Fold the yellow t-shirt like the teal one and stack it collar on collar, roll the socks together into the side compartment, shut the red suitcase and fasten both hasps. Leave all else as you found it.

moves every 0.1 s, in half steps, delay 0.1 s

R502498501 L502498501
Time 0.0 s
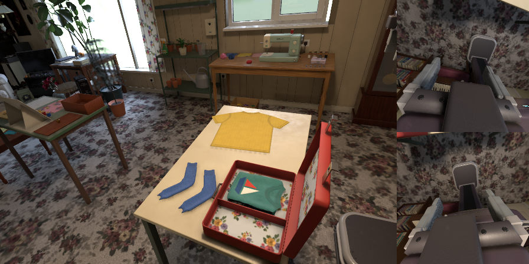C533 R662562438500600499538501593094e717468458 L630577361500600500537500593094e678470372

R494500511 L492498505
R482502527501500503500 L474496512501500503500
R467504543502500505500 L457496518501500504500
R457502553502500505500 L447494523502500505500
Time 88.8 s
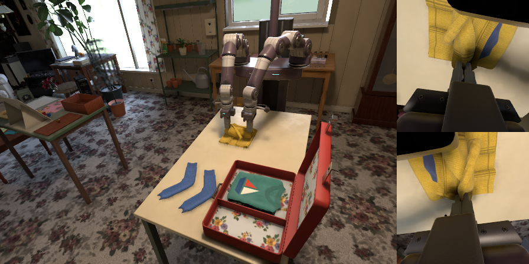C533 R529671530500600500455500411005e542557572 L557671515499600500545501589007e594563550

R517452534 L518452532
R518454532 L518454532
R519454535 L519454535
R519456537 L521454537
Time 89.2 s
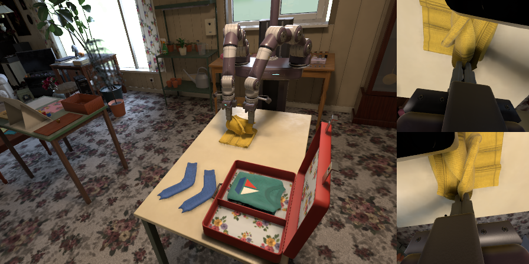C533 R531663536500600500455500411005e543549576 L560662521499600500545501589007e596555554

R519456537 L521456537
R521456537 L519456537
R521456535 L519458535
R519460535 L519460535
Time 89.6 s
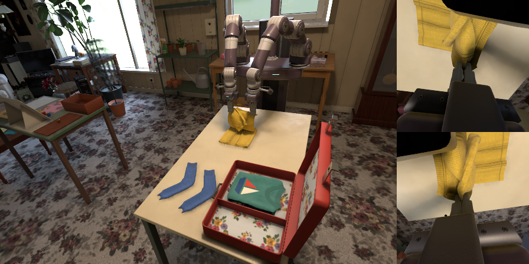C533 R535653544500600500455500411005e546539582 L564653529499600500545501589007e600545559

R516472531 L518472532
R515484529 L515484529
R515492529 L514492526
R516494527 L514494526
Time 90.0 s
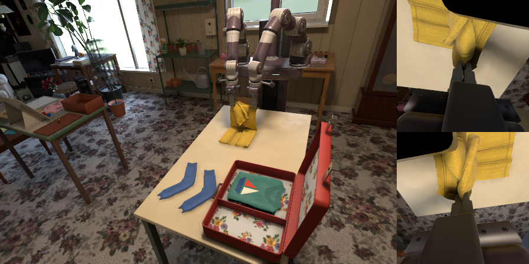C533 R539647551500600500455500411005e549531588 L568647536500600500545500589007e603537564

R513502524 L515502524
R511512521 L513512522
R512518519 L510518519
R509516516 L510516519
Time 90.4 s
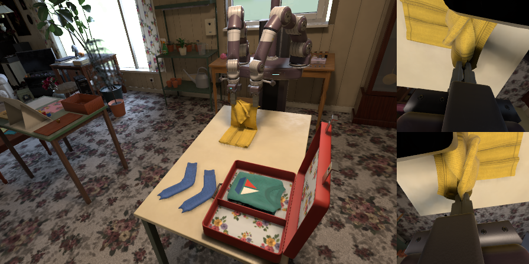C533 R541649555500600500455500411005e550531588 L570649540500600500545500589007e603537566

R504506508 L505508508
R499498497 L498498495
R495494490 L494494487
R492496487 L494496487
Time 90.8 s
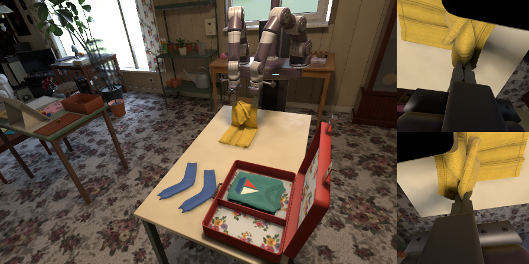C533 R542650556500600500455500411005e550532588 L570650541500600500545500589007e603537566

R490506481 L493506483
R489518479 L489518479
R488524474 L487524476
R488526474 L488524474
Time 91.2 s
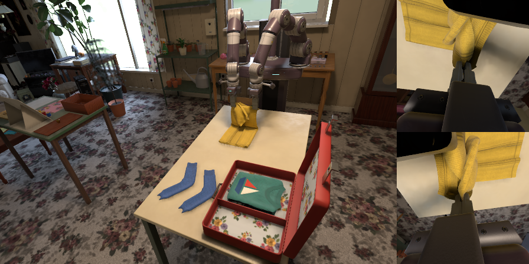C533 R540652552500600501455501411005e549534586 L569652538500600500545500589007e602540564

R488526474 L489526472
R486528474 L487528472
R486530474 L486530474
R486530474 L484532473
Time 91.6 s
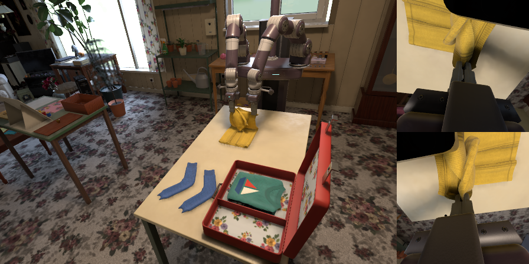C533 R537659546500600501455501411005e546543579 L565659531500600500545500589007e598548558

R486530474 L487532472
R485530471 L487530472
R485530471 L487528472
R487530472 L487530472
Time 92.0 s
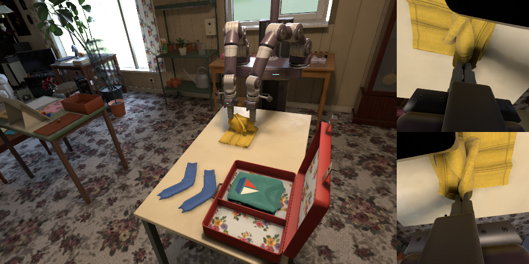C533 R533666540500600501455501411005e543551575 L562666525500600500545500589007e596556554

R486530474 L486530474
R486528474 L486530474
R486528474 L486530474
R486530474 L488530474
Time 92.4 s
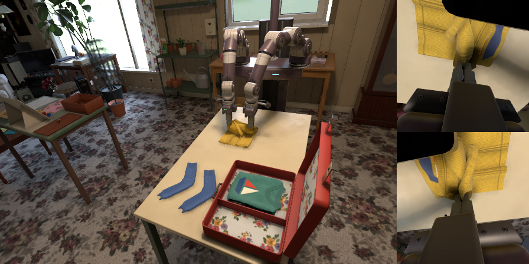C533 R531672534500600501455501411005e542557572 L559671519500600500545500589007e594563551

R486530474 L486528474
R487528476 L488528474
R490522481 L490522480
R494516487 L494516487
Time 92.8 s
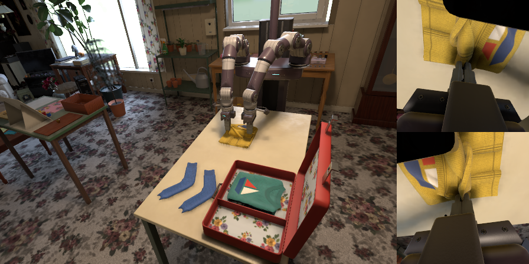C533 R527679528500600501455501411005e540567569 L556679513500600500545500589007e593574548

R495512490 L495512490
R495510490 L497512490
hold
L499502497
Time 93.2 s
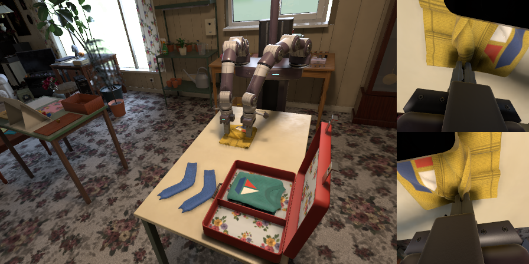C533 R526682525500600500455500411005e540571568 L555682511500600500545500589007e592578547

R501500503
hold
hold
R500498500500502500535 L502498501500498500533
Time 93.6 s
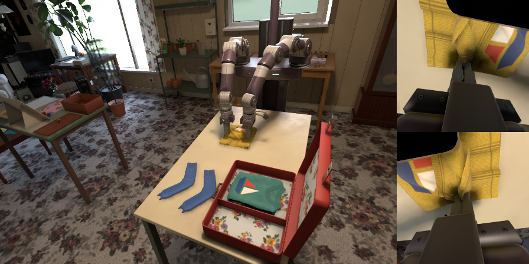C533 R526682525500600500455500411005e540571568 L555682510500600500545500589007e592579547

R498496499
R496496499 L499498502
R498496499 L499496502
R498488499 L498486499
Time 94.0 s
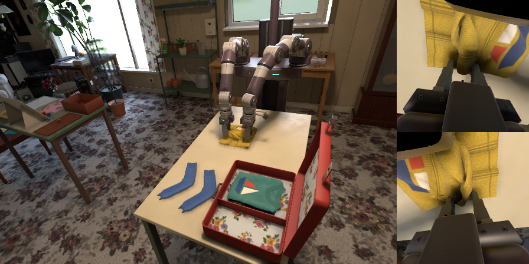C533 R525682525500600500454500411040e539571568 L554682510500600500545500590040e592579547

R499478497 L497478497
R498472495 L498472495
R499470496 L499470497
R501458503 L503460503
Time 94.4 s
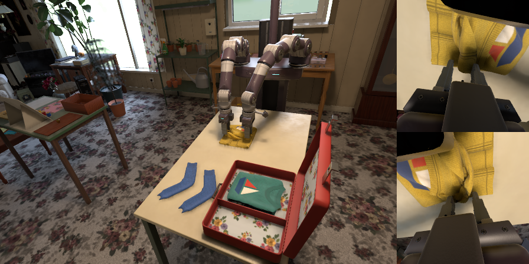C533 R525677524500600500455500411040e539568569 L554677509500600500545500590040e593575547

R507448511 L507450511
R508442513 L507440515
R511444517 L510442519
R515456529 L517456530
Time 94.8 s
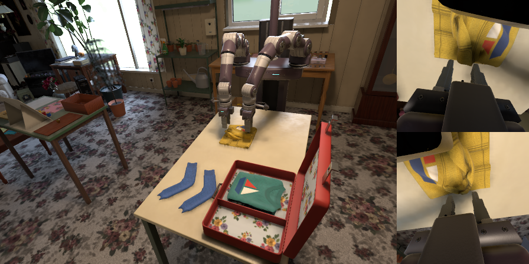C533 R526666526500600500455500411040e541558572 L555666512499600500545500590040e594564549

R522470540 L522472540
R525478547 L523478547
R525480547 L525478547
R525478547 L525478547
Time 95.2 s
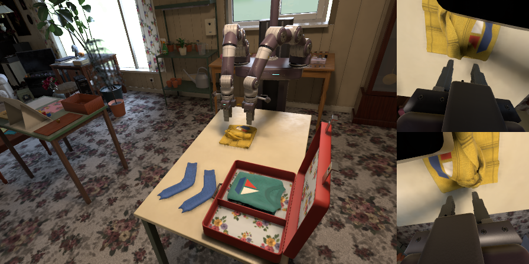C533 R530661535500600500454500411040e543548576 L559661521500600500545500590040e596554554

R526482546 L524480545
R519494535 L521494537
R514508526 L516508527
R511516521 L510516519
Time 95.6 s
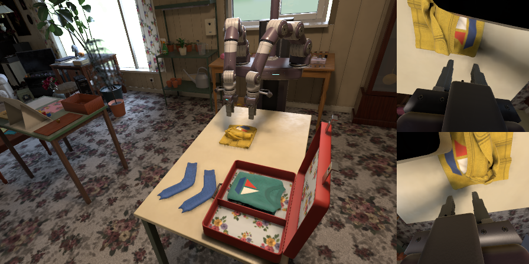C533 R534659542500600500454500411040e545544579 L563659528500600500545500590040e598549557

R510516519 L508516518
R508508513 L508510513
R504502506
hold
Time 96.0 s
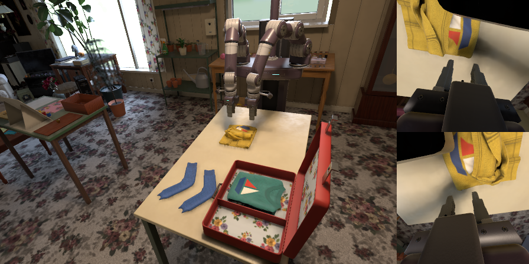C533 R536662545500600500454500411040e545544579 L564662531500600500545500590040e597550558

hold
R500516500 L502516501498500499500
R500536500498498499500 L501536503
R500554500 L503554503
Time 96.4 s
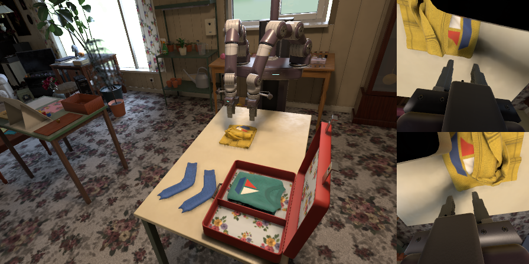C533 R535666545500600500455500411040e544547577 L564666531500600500545500590040e596553557

R500564500 L503564503
R500568500 L505568504
R500568500 L503566503
R500558500 L503556503
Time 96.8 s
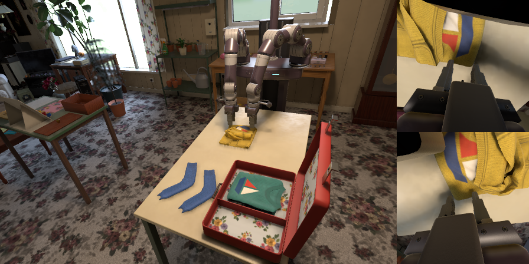C533 R535678545500600500455500411040e543556574 L565678531500600500545500590040e594561556

R502544501 L503544503
R502524501 L502524501
L502508501
R501500503
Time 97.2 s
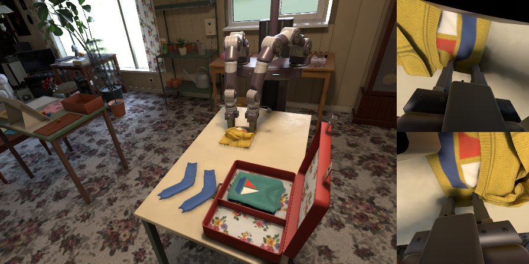C533 R535686544500600500455500411040e542564571 L565686531500600499545501590040e592568554

hold
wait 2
R502500501
R502502501 L503502503
R501504503 L503504503
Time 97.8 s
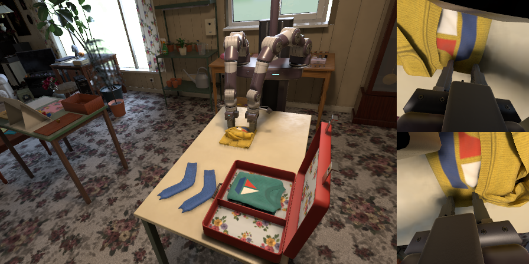C533 R535686544500600500455500411040e542565571 L565686531500600499545501590040e592569554

R501504503
R501504503 L502504501
hold
R502504501 L503504503
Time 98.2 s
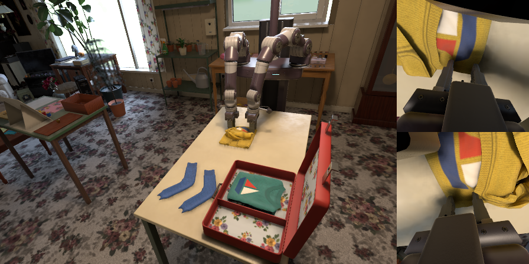C533 R535687544500600499455500411040e542565571 L565686531500600499545501590040e592569554

L503504503
hold
R501504503
hold
L504506501
hold
R501506503 L503504503
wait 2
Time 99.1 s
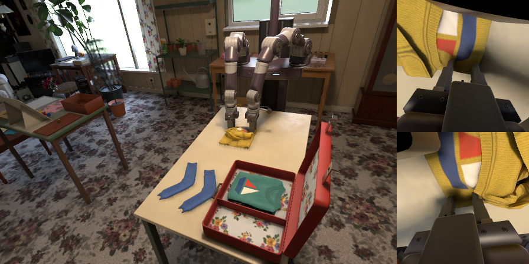C533 R535687544500600499455499411039e542565570 L565686531500600499545501590040e592569554

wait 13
R501504503500500500490 L504504501501500498490
R501504503500500500490 L504504501501500498490
R501506503500500500490 L503506503500502500490
R501506503502500501490 L503504503500502500490
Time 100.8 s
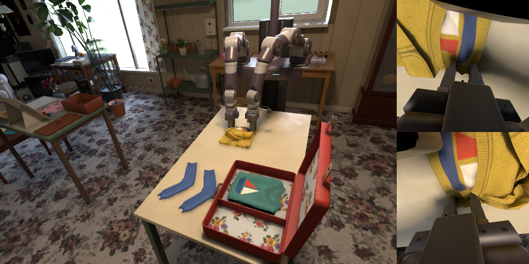C533 R535687544500600499455499411022e542565571 L565686531500600499545501589029e592569554

R501504503502500501490 L503504503500500500490
R501506503500500500490 L503506503501500498490
R500506500500500500493 L503504503501500498490
R500504500500500500494 L504504501501500498494
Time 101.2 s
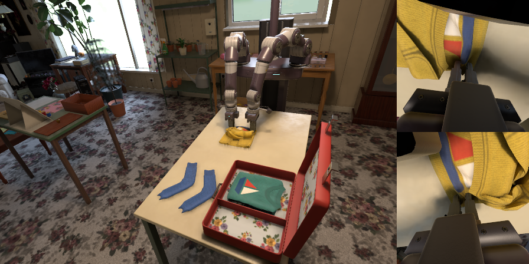C533 R535687545500600499455499411006e542565570 L565686531500600499545501589011e592569554

L504506501500500500495
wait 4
L503504503
hold
L503506503
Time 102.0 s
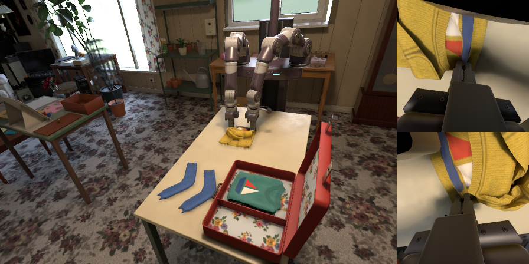C533 R535687544500600499455500411007e542565570 L565686531500600499545501589007e592569554

hold
hold
hold
hold
hold
hold
hold
hold
hold
R500506500
hold
R500504500
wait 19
R500506500
hold
R500504500
hold
hold
hold
hold
hold
hold
hold
hold
hold
hold
hold
hold
hold
R500506500
hold
hold
hold
R499496497 L503498499503500499500
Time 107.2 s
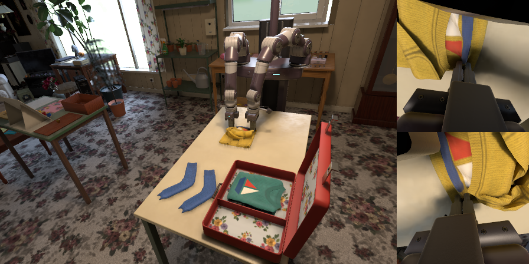C533 R535687544500600499455500411007e542565570 L565686531500600499545501589007e592569554

R498488495502500501500 L499490496504498499500
R496482492 L498484493503498499500
R498478493 L498482493
R499476496 L498480495
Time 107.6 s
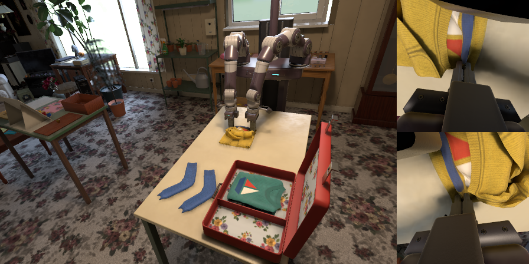C533 R534684543500600500455500411006e542563571 L564684529500600500545499590006e592568553

R498478495 L498480495
R495482490 L495484490
R492488487 L495490485
R491492484 L493494483
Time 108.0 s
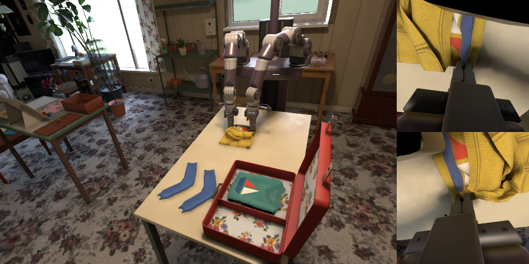C533 R533681541500600500455500411006e542561572 L563681527501600501544499590006e593566553

R492494482 L492494482
R493494485 L491492484
R493494485 L491494484
R493498485 L493500485
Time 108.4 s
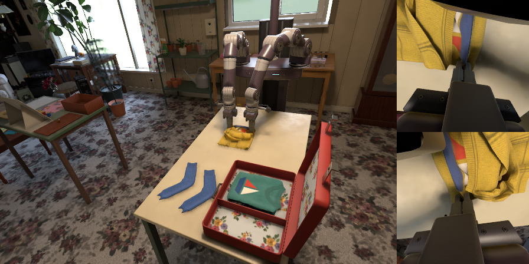C533 R532680537500600500455500411006e542562571 L561679524501600501544499590006e593567552

R493504485 L493506485
R492510487 L494510487
R492510487 L494510487
R494510487 L494510487
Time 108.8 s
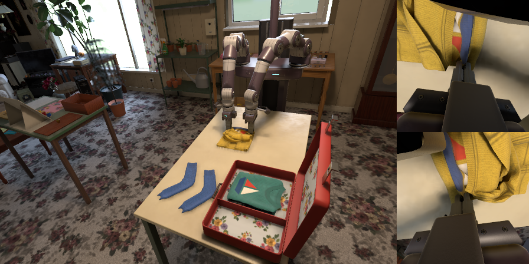C533 R530681534500600500455501411006e541565570 L560681520501600501544499590006e592571550

R495508485 L493508485
R493510485 L495510485
R492508487 L496510488
L496504492
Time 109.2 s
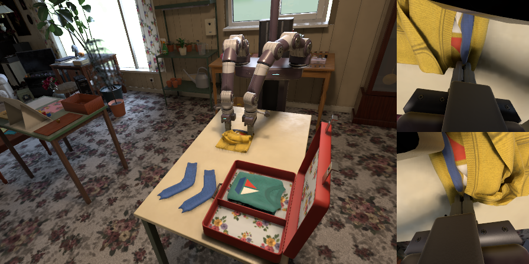C533 R528684531500600501455501411006e540569569 L558684517501600501544499590006e592575549

R501500498
hold
hold
hold
hold
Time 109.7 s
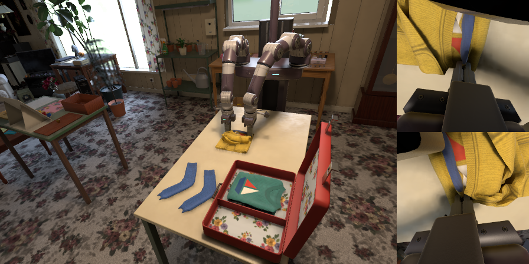C533 R528684530500600500455500411006e540570569 L558684517501600500544499590006e592575549

hold
R502488505 L502490505
R505478510 L505480508499502502500
R506474513 L507474511
R508476513 L507474511
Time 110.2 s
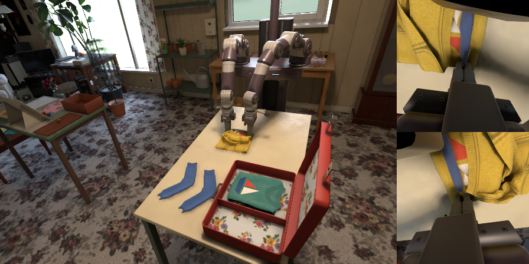C533 R529681531500600500455500411006e540567570 L558681518500600500545500589006e592573549

R507474511 L505474510
R505474510 L505474510
R505472508 L504472508
R504470506 L504472506
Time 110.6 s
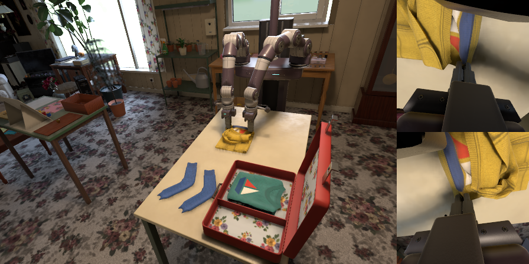C533 R530675534500600500455500411006e541560572 L559675520500600500545500589006e593566551

R502470505 L503470503
R501472503 L501472503
R499486497 L499486497
R497498490 L496500492
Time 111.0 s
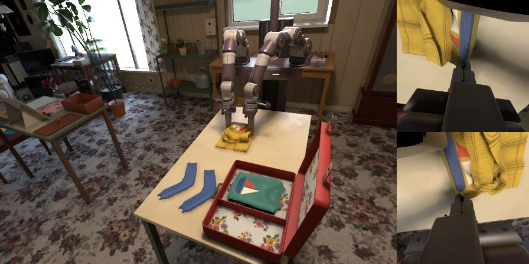C533 R530671534500600500455500411006e542557573 L559671520500600500545500589006e594563552

R494508487 L496508488
R494508487 L494508487
R494514487 L493512485
R491516484 L493518485
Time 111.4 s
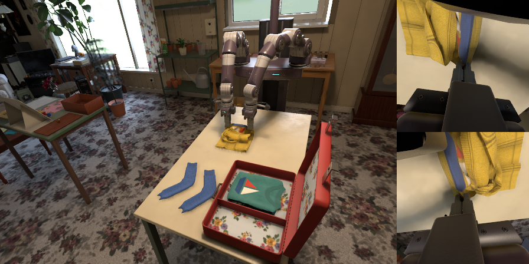C533 R528673531500600500455500411006e541560572 L558673517500600500545500589006e594566550

R491520484 L492520482
R492520482 L492520482
R492520480 L492522482
R492520482 L492522482
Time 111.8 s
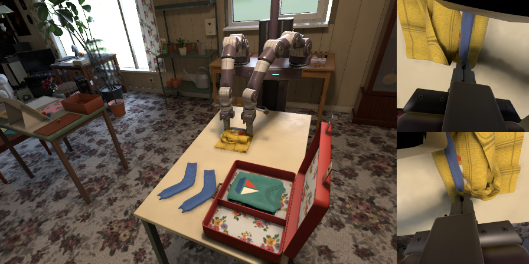C533 R526678526500600500455501411006e540567570 L556678513500600501545499589006e593573548

R492518487 L493518485
R494516487 L494516487
R494516487 L493516489
R495516490 L495516490
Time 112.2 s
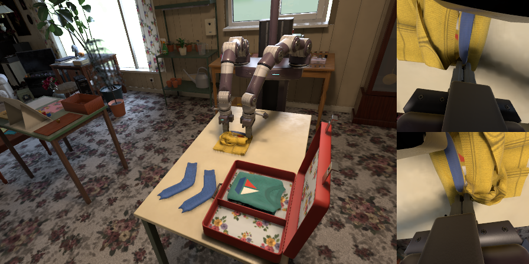C533 R525682523500600500455500411006e539573568 L554682510500600500545500589006e592580547

R498510495
hold
hold
hold
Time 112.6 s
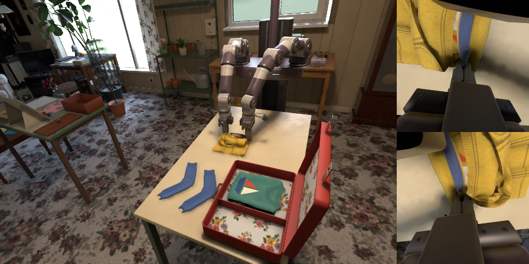C533 R524683522500600500455500411006e539575568 L554683509500600500545500589006e592582546

hold
hold
R502498501500500500528 L500500500500500500528
L500498500
hold
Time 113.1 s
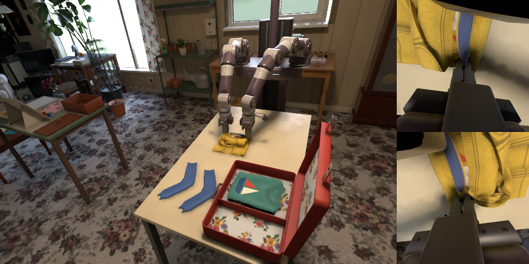C533 R524683522500600500455500411034e539575568 L553683508500600500545500589024e592582546

R501494503 L502494501
R501484503 L503486503
R502474505 L502474505
R504468506 L504468506
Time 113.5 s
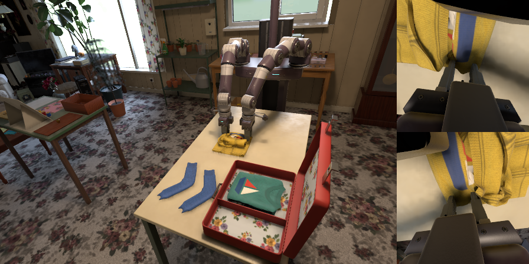C533 R524681522500600500455500411034e539572568 L554681509500600500545500589034e592579546

R504466508 L504466506
R508468513 L508468513
R511470521 L510468520
R513470524 L513470524
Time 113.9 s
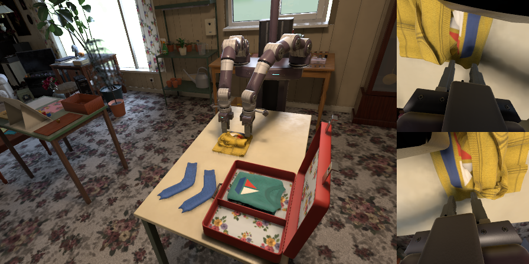C533 R525675525500600500455500411034e540565570 L554675510500600500545500589034e593572548

R511472521 L513472522
R508484513500500500500 L509482516
R504494506
hold
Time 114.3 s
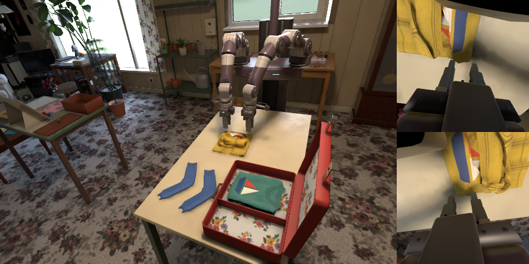C533 R527671528500600500455500411034e541560572 L556670514500600500545500589034e594567549

hold
hold
hold
R502506505497500501505 L503506503497500501505
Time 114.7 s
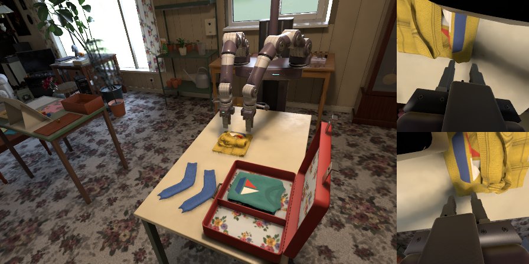C533 R527671528500600500455500411034e541560572 L556671514500600500545500589034e594567549

R502516507495500502500 L502516505495500502500
R502526507495500502500 L502526507492500504500
R503530510495500502500 L503530510492498504500
R502534511494500504500 L505534510492500504500
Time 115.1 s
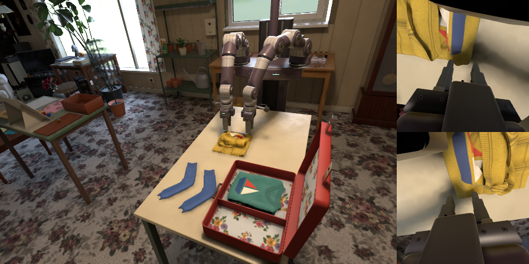C533 R527676529499600497455496411039e540563571 L556676515498600496545504589039e593568550

R502534511492500504500 L503534510492500505500
R505534510492500504500 L503534510490500505500
R503532510494500504500 L503530510490500503500
R503528510494500504500 L503526510492500504500
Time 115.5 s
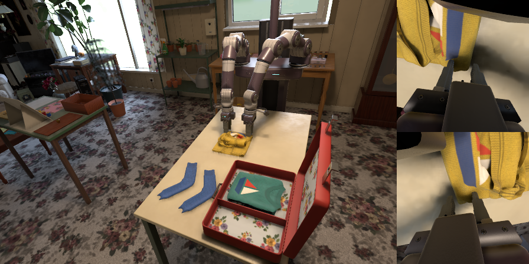C533 R527682531496600492455491411039e540565571 L557682517496599490545511589039e592571551

R502520507 L502520507
R502510505497500501500 L503510503497500503500
L502502501
hold
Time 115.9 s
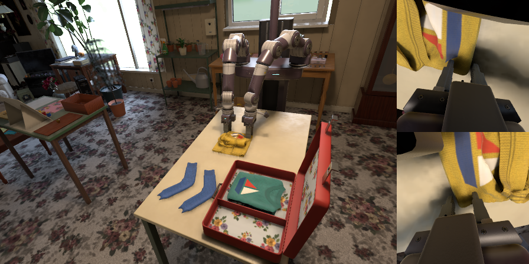C533 R527686532495599490455489411039e540568570 L557686518493599487545515588039e592573552

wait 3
R502502501 L502502501
hold
R500504500 L502502501
L501502503
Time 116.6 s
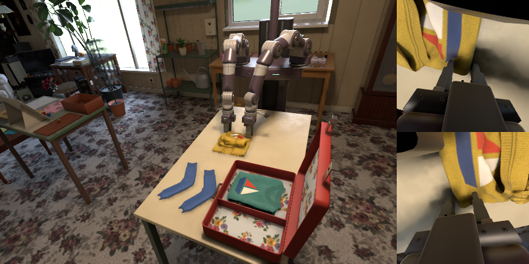C533 R527687532495599490456489411039e540569570 L557686517493599487544514588039e591574552

R501504503 L501502503
L502502501
R502502501 L502502501
R500502500 L502504501
